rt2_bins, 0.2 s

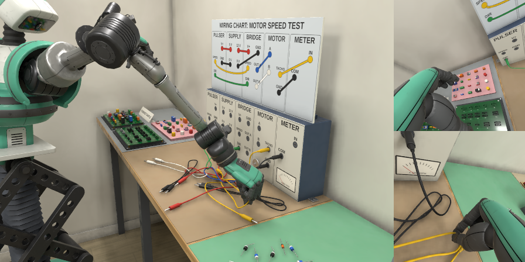R 362 -684 38, 9 5 -99, 42 -91 0, 0, tips 14 41 125, 17 50 125, 6 45 63, -10 43 56, -22 42 51. L 489 -39 353, 0 0 -100, -100 0 0, 96, tips 15 12 123, 21 -106 124, 4 -106 125, -13 -107 122, -28 -104 102. Base. Camera -320 -1164 510, 67 67 -31, 70 -71 -1

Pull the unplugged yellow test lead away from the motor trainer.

0 128 128 128 128 128 128 255 128 128 128 128 128 128 128 128 128 128 128 128 128 128 128 128 128 128 128 128 128 0 128 128 128 128 128 128 128 128 128 128 128 128 128 128 128 128 128 128
